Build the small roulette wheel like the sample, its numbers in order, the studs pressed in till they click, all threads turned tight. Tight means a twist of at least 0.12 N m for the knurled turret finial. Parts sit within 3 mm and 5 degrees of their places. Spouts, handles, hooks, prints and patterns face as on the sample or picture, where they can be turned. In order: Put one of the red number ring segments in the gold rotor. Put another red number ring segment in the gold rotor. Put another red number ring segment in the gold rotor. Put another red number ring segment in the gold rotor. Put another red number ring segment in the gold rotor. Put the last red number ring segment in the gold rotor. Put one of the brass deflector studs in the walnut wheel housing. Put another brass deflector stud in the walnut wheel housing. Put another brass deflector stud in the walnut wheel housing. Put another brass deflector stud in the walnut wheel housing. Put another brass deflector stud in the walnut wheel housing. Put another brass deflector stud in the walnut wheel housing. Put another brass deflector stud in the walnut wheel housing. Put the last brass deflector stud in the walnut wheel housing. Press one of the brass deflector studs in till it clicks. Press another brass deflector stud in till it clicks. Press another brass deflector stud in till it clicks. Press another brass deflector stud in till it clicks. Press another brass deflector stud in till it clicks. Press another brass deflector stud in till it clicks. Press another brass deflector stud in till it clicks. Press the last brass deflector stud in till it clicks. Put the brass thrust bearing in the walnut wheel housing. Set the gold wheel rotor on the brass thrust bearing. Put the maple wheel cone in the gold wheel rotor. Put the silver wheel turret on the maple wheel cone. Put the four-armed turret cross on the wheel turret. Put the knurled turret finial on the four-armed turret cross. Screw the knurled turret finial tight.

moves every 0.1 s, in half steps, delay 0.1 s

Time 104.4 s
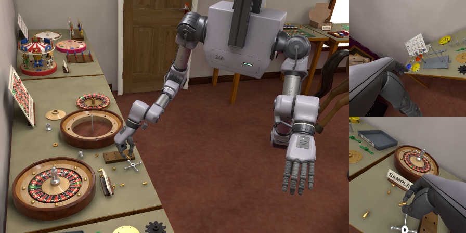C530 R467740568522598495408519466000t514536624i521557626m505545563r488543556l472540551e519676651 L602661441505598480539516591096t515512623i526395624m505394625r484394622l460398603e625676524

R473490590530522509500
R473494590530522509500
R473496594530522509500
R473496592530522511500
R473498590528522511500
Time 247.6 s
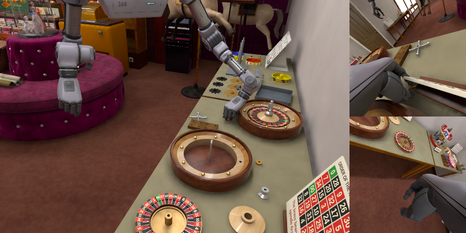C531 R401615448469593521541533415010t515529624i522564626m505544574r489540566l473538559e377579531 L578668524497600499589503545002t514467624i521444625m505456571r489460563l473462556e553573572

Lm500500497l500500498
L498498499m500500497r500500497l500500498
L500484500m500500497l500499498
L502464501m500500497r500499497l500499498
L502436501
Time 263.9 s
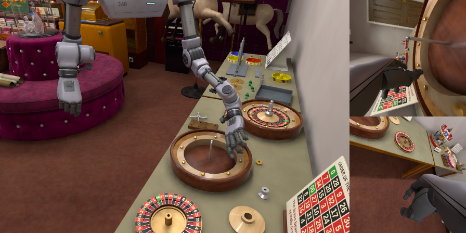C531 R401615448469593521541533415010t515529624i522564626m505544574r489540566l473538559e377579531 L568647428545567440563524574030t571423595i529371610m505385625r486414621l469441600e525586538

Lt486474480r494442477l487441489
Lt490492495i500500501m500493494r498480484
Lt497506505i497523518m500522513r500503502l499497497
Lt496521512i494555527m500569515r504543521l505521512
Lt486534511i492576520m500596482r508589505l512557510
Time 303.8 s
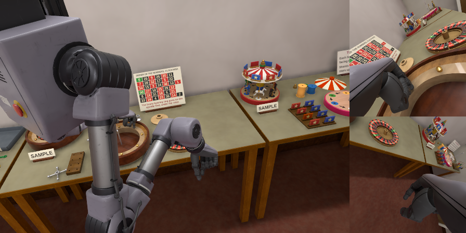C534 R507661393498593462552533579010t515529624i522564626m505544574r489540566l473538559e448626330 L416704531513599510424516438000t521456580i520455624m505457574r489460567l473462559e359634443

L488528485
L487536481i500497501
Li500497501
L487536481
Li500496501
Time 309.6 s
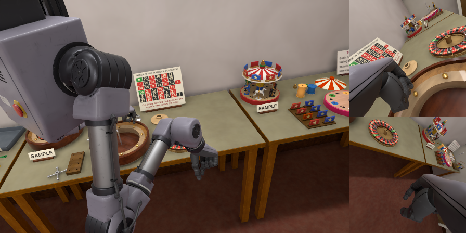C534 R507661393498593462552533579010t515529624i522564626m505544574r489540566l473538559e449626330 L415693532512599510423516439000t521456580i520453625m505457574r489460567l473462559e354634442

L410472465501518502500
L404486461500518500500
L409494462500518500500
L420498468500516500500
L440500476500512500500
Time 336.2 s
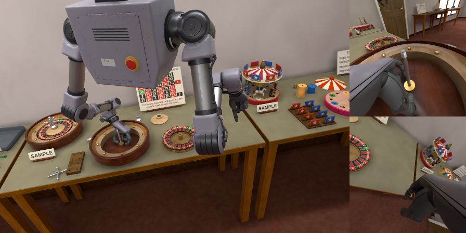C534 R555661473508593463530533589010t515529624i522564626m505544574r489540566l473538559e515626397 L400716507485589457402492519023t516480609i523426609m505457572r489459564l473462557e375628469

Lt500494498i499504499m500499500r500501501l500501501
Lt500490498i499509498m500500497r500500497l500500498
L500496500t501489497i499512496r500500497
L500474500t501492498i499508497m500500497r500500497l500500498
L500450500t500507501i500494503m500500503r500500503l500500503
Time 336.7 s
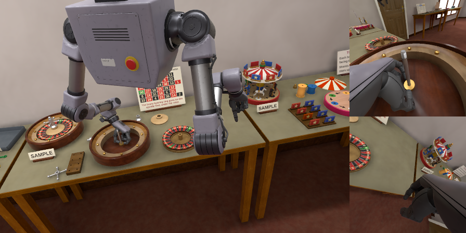C534 R555661473508593463530533589010t515529624i522564626m505544574r489540566l473538559e515626397 L400714507484589457402492519011t515472607i523435607m505457570r489460562l473462557e374628468

L500430500t500509502i500493504
L501420502i501493503
L500418500t500503500i500498500
L500418500t500499500
L500424500
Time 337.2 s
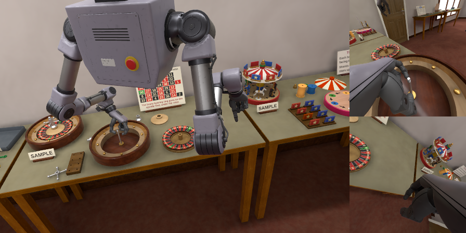C534 R555661473508593463530533589010t515529624i522564626m505544574r489540566l473538559e515626397 L400694507484589458402492519022t515480608i523428610m505457574r489460566l473462560e360620464

L500432500
L500446500
L499464498
L500482500
hold
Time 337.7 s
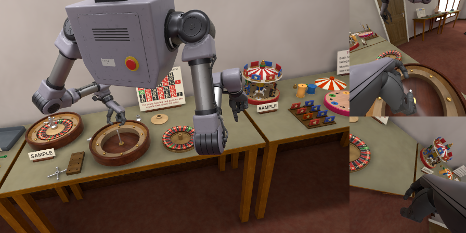C534 R555661473508593463530533589010t515529624i522564626m505544574r489540566l473538559e515626397 L400681507484589457402492519021t515479609i523428609m505457574r489460566l473462560e350612467

hold
L500500500
Lt500502503i500497505m500500504
Lt500510512i501486514m500497521
Lt500522515i502474515m500476542
Lt500529510i502475509m500445545
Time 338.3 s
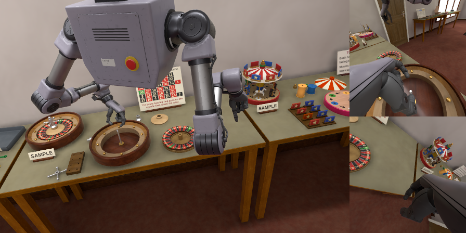C534 R555661473508593463530533589010t515529624i522564626m505544574r489540566l473538559e515626397 L400681507485589457402492519041t515489620i524412624m505453597r489460566l473462560e350612467

Li502482501m500447529
Lm500462509
Lt500504499m500483500
Lm500492499
hold
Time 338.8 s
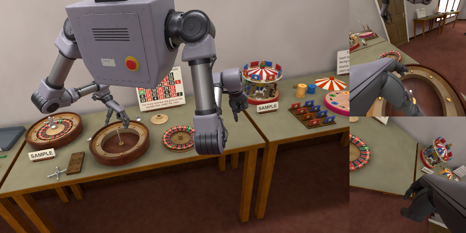C534 R555661473508593463530533589010t515529624i522564626m505544574r489540566l473538559e515626397 L400681507485589457402492519096t515511623i526395625m505395626r489460566l473462560e350612467

Lt500501500
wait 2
L505500507503502497500t500493502i500503501m500503500
L511500513509504495500t500489502i499506501m500506500
L519500523514504493500t500487501i499509501m500509500
L526500529518506491500t500489500i499509500m500510500
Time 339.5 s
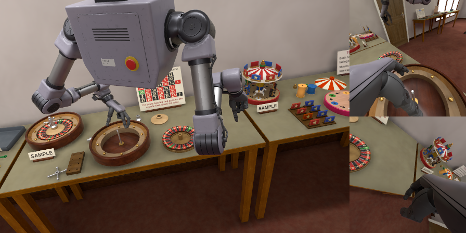C534 R555661473508593463530533589010t515529624i522564626m505544574r489540566l473538559e515626397 L402681509486591461402494520091t515505625i525401626m505398625r489460566l473462560e351613467

L536500540521508488500t500493500m500511500
L543500546525510486500i500506499m500511500
L537502542524510489500t500499498i499507499m500511500
L527502533520508490500t500496499i499510500m500511500
L519504523514504493500t500492500i499510500m500511500
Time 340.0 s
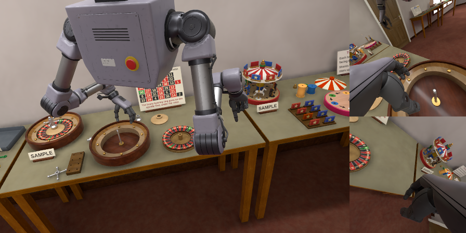C534 R555661473508593463530533589010t515529624i522564626m505544574r489540566l473538559e515626397 L411682520494598480404499527066t515495625i524413625m505415625r489460566l473462560e359620467

L512506515509502495500t500490500i499511500m500505500
L507508506505502496500t500489500i500505500m500505500
L503506503504502499500t500497500i500504500
L501504502t500497500i500502500
L500502500
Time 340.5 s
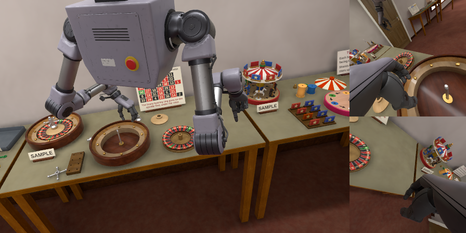C534 R555661473508593463530533589010t515529624i522564626m505544574r489540566l473538559e515626397 L414683523497599487404501529044t515484625i523424626m505425625r489460566l473462560e362621467

Lt500491499i500505499m500504499r500500499l500500498
Lt500498500i500501500m500501500r500501500l500501500
Li500499500m500499500
Lt500502500r500500501l500500501 B500494500
Lm500499500 B501482500
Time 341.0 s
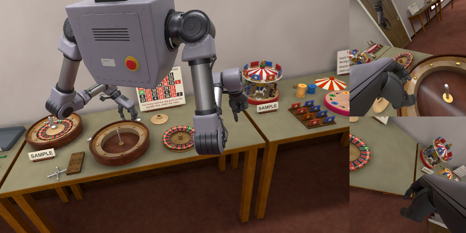C534 R555661473508593463530533589010t515529624i522564626m505544574r489540566l473538559e516626397 L414683523497599487404501529039t515480624i523426625m505426625r489460566l473463560e362621467

B502469500
B503457500
B503447500
B504441500
B504437500
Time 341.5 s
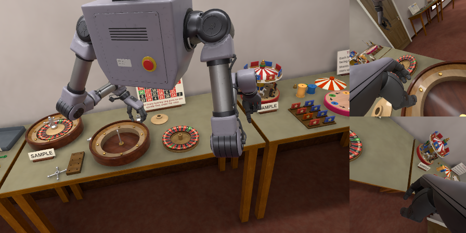C534 R575661467508593463530533589010t515529624i522564626m505544574r489540566l473538559e538626390 L433683517497599487404501529040t515481624i523425625m505426625r489460566l473462560e385621460

B504436500
B504436500
B504440500
B504446501
B503455501
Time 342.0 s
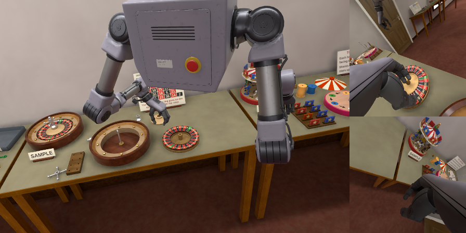C534 R607661457508593463530533589010t515529624i522564626m505544574r489540566l473538559e569626380 L465684507497599487404501529040t515481624i523425625m505426625r489460566l473462560e416621450

B502467500
B501479500
B500491500
hold
hold
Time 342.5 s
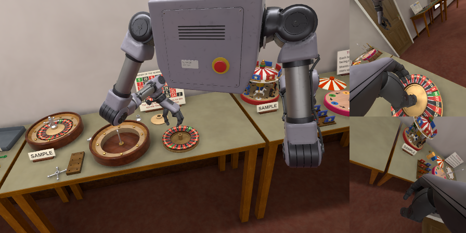C534 R619661454508593463530533589010t515529624i522564626m505544574r489540566l473538559e579626377 L478684503497599487404501529040t515481624i523425625m505426625r489460566l473462560e426621447

hold
hold
hold
hold
L517512511507504497500
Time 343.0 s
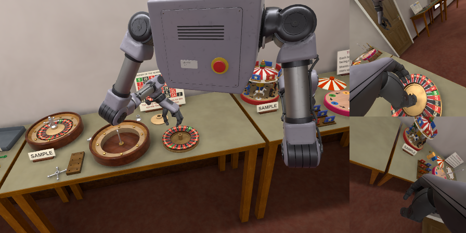C534 R619661454508593463530533589010t515529624i522564626m505544574r489540566l473538559e579626377 L477684503497599487404501529040t515481624i523425625m505426625r489460566l473462560e425621447

L532530522515508494500
L541550525516510492500
L534564522512508493500
L520558514509506496500
L508546505
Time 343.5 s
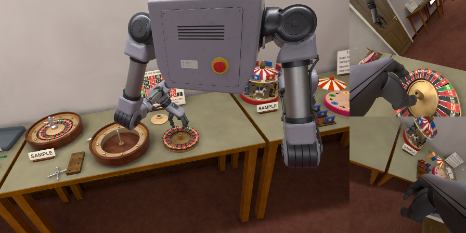C534 R619661454508593463530533589010t515529624i522564626m505544574r489540566l473538559e579626377 L486696509502600498407502536040t515481624i523425625m505426625r489460566l473462560e441629447

L503530501
L500518500
L500508500
hold
L500500500
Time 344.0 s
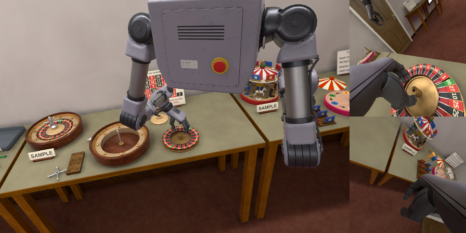C534 R619661454508593463530533589010t515529624i522564626m505544574r489540566l473538559e579626377 L486701509502600499407502536040t515481624i523425625m505426625r489460566l473462560e444630447

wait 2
L498516501
L498532501
L500536500
L502528499
L500520500
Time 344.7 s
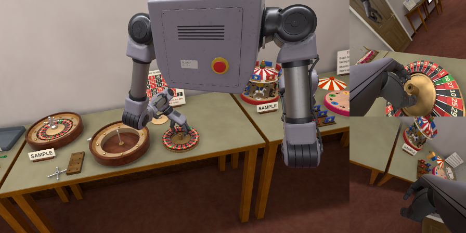C534 R619661454508593463530533589010t515529624i522564626m505544574r489540566l473538559e579626377 L486708509502600499407502536040t515481624i523425625m505426625r489460566l473462560e446631449

L498514501
L498508501
L500502500
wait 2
Lt500497500i500503500m500503500
Lt500495500i500505500m500505500
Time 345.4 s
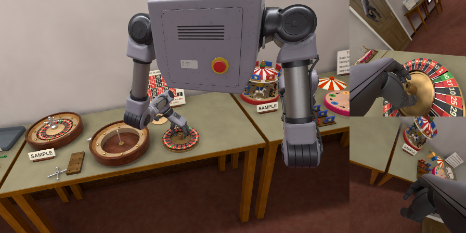C534 R619661454508593463530533589010t515529624i522564626m505544574r489540566l473538559e579626377 L486709509502600499407502536039t515480624i523426625m505426625r489460566l473462560e447631449

Lm500505500
Lt500496500i500505500m500505500
Lt500497500i500505500m500505500
Lt500497500i500505500m500505500
Lt500496500i500505500m500505500
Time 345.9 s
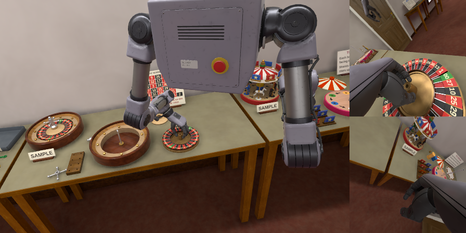C534 R619661454508593463530533589010t515529624i522564626m505544574r489540566l473538559e579626377 L486709509502600499407502536025t515474624i522434625m505435625r489460566l473462560e447631449

Lt500496500i500505500m500505500
Lt500496500i500505500m500505500
Lt500496500i500501500m500503500
Lt500493498i500505498m500504498r500500499l500500499
Lt502476491i499513495m500511494r500500497l500500498
Lt505463482i498520492m500518490l500500497
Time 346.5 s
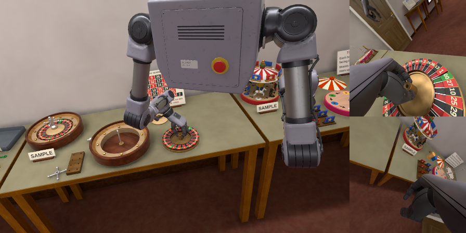C534 R619661454508593463530533589010t515529624i522564626m505544574r489540566l473538559e579626377 L486710509502600499407502536016t515469624i522438625m505439625r489460565l473462559e447631449

Lt506460479i498522491m500520489r500500497
Lt506460479m500521489r500500497l500500498
Li498522491l500500498
Lr500500497l500500498
Lr500500497l500500498
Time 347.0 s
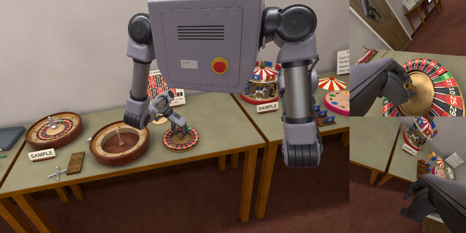C534 R619661454508593463530533589010t515529624i522564626m505544574r489540566l473538559e579626377 L485710509502600499407502536014t515468624i522439625m505439625r489460561l473462555e447631449

hold
Lr500499497l500499498
hold
hold
L503498501r500499499l500499498
hold
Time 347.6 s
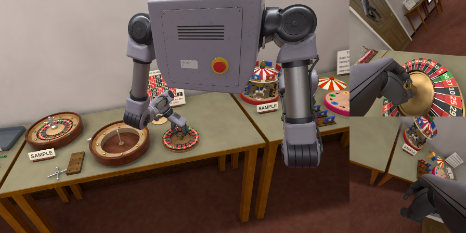C534 R619661454508593463530533589010t515529624i522564626m505544574r489540566l473538559e579626377 L485710509502600499407502536014t515468624i522439625m505439625r488459557l473461553e447631449

hold
hold
R509482507499502503500 L500484500
R521462516496506506500 L500466500
R538446528495510508500 L501444502
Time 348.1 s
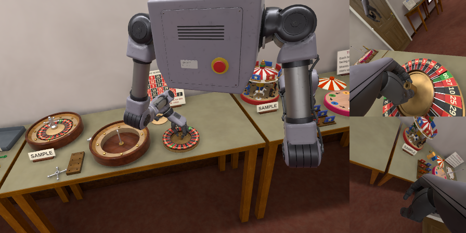C534 R620659455506593463531534589010t515529624i522564626m505544574r489540566l473538559e586626379 L486707509502600499407502536013t515467623i522439625m505439625r488458556l472461551e446631448

R551436541495514508500 L497424503
R560432552500516504500 L493416503500504500500
R557436560504514500500 L483418506500506500500
R550442567510512498500 L470422511500508500500
R544444573516510496500 L458428514499512498500
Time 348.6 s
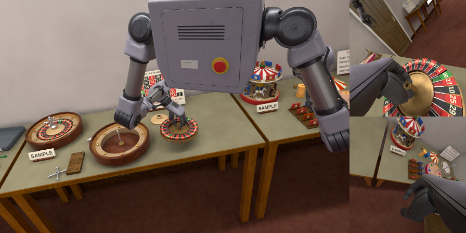C534 R633642467498592462540536585010t515529624i522564626m505544574r489540566l473538559e617621393 L483688510501600500408501539013t515467623i522438625m505439625r488458556l472461551e433626449

R540444579521506494500 L448434515499514498500
R535444581522504492500 L441440518498516501500
R528448581522502492500 L439448519498518501500t507462480i498523490m500522488r500499500l500499500
R524448583524500491500 L441456520500518500500
R519446585526498490500 L448468515500514500500
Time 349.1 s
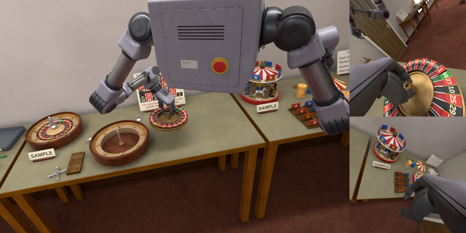C534 R643628489501598480545517587010t515529624i522564626m505544574r489540566l473538559e618623415 L469672514501600499414502552013t515467623i522439625m505439625r488457556l472460551e408607463

R513444585526496488500 L460482513500510500500
R506442583523494487500 L477494507499508498500
R500444581520494486500 L491502504
R495450572519494487500 L496504501500502500500
R492458563515494488500
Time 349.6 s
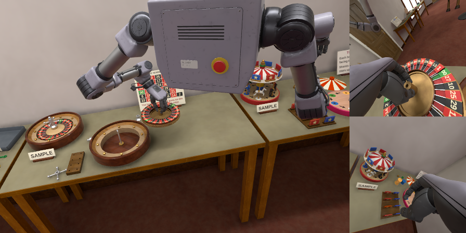C534 R646613512512599501542494591010t515529624i522564626m505544574r489540566l473538559e608625441 L462669516502600499419502558013t517468624i522439625m505440625r488457556l472460551e403601467

R492472546512496491500
R493486533508496493500
R496502517
R496508508
R498508501
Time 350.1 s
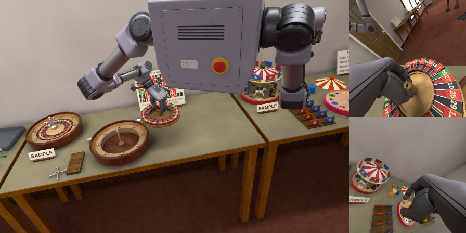C534 R644608522518598509538484591010t515529624i522564626m505544574r489540566l473538559e601624449 L461670516502600499419502558013t517468624i522439625m505440625r488457556l472460551e404601467

R500504500 Lt504462480m500521488
hold
hold
B500505505
B501516518
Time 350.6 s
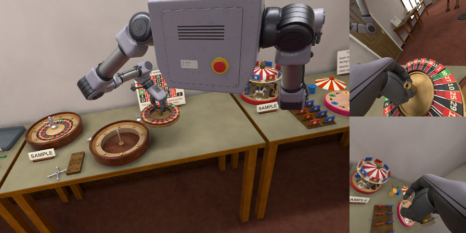C534 R644609522518598509538484591010t515529624i522564626m505544574r489540566l473538559e600625449 L461670516502600499419502558013t516468624i522439625m505440625r488457556l472460551e403601466

B501531535
B502545551
B502553559
B501554561
B501548555
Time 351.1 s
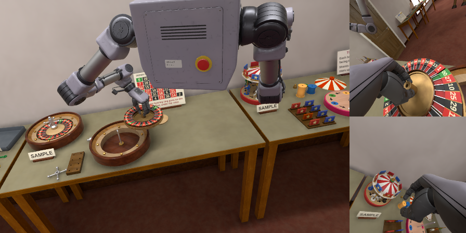C534 R608609548516598512523484596010t515529624i522564626m505544574r489540566l473538559e574625471 L429670513502600499410502545013t516468624i522439625m505440625r488457556l472460551e376601453

B501536542
B501521524
hold
hold
hold
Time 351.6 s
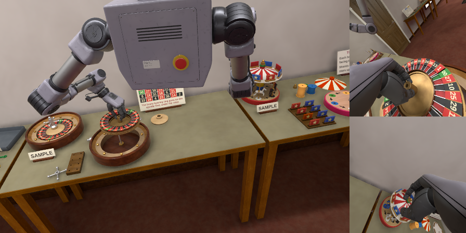C534 R582609561515598514513484598010t515529624i522564626m505544574r489540566l473538559e560625479 L408670508502600500406502535013t516468624i522439625m505440625r488457556l472460551e365601445

hold
hold
hold
hold
L500510500t503462481
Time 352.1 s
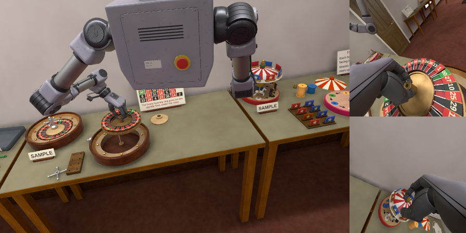C534 R583609561515598514513484598010t515529624i522564626m505544574r489540566l473538559e561625479 L409670508502600499406502535013t516468624i522439625m505440625r488457556l472460551e365601445

L500524500
L502526499
L500520500
L498512501
L498508501
